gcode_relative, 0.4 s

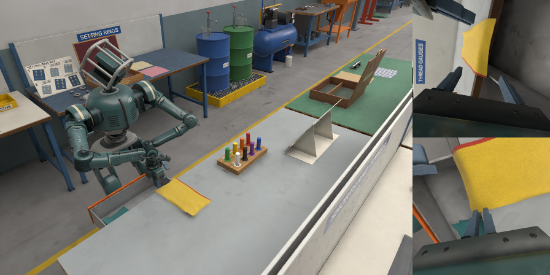R 460 -61 867, 5 2 -100, 100 -2 5, 11. L 384 56 836, 92 -14 -38, -38 -1 -92, 83. Base. Camera 1450 -676 1889, -59 59 -54, 72 69 -3

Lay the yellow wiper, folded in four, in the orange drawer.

T1 G91 G1 X-24.3 Y-2.1 Z2.5 A0.6 B-13.7 C1.3 S64.4
